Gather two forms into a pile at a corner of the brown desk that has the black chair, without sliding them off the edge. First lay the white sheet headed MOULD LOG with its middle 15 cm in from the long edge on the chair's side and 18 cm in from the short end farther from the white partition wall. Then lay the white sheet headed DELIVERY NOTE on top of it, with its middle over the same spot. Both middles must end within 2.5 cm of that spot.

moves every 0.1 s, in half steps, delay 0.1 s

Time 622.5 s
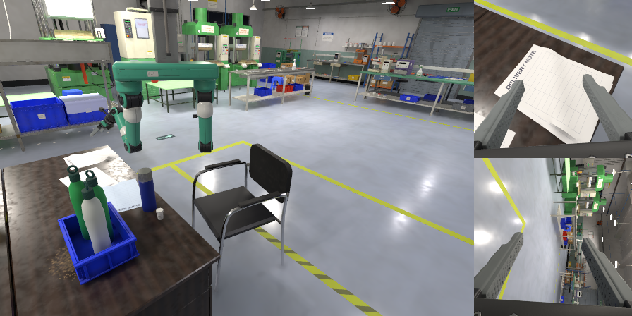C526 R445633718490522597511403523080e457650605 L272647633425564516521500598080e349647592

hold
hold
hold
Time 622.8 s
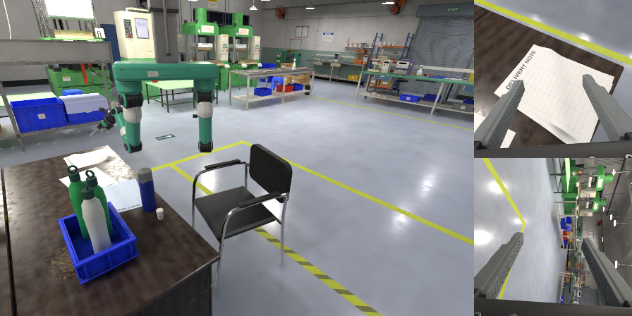C526 R445633718490522597511403523080e457650605 L272647633425564516521500598080e349647592

done
